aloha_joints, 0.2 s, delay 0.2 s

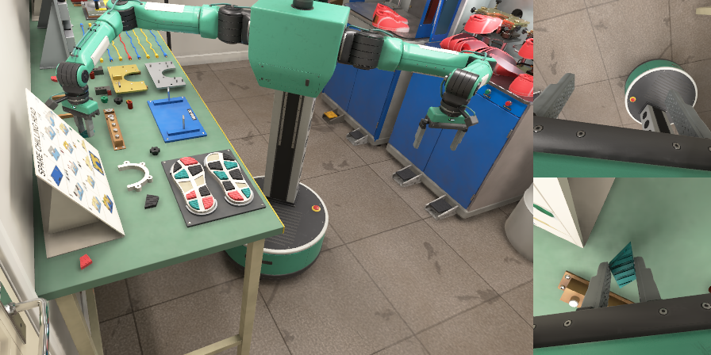R joints 92 79 -104 87 91 -78 16, 530 -604 917, 0 0 -100, -13 -99 0, 29. L joints 104 103 -92 125 -86 101 -141, 346 526 1054, 0 0 -100, 29 -96 0, 110. Torso joints 648. Base. Camera 1475 225 1700, -76 -15 -63, -27 96 9
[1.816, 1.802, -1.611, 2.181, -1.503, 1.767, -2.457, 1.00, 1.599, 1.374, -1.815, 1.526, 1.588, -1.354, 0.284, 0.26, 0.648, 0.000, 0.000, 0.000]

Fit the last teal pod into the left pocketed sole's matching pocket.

[1.818, 1.800, -1.608, 2.179, -1.501, 1.771, -2.456, 1.00, 1.734, 1.371, -1.780, 1.612, 1.603, -1.519, 0.090, 0.15, 0.646, 0.000, 0.000, 0.000]
